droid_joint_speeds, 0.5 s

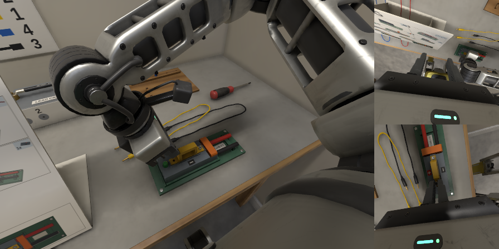R joints 112 19 -105 122 -71 96 11, 292 -108 88, -2 -40 -91, -100 5 0, 8. L joints 153 27 -117 92 -36 98 -125, 355 119 342, 0 0 -100, 0 -100 0, 50. Torso joints 341. Base. Head -30 47. Camera 109 -40 374, 59 -34 -73, -50 -86 0

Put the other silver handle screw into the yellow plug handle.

[-0.02, -0.02, -0.03, 0.00, -0.03, -0.02, 0.02, 1.00, 0.00, 0.00, 0.00, 0.00, 0.00, 0.00, 0.00, 0.54, 0.000, 0.000, 0.000, 0.000, 0.00, 0.00]
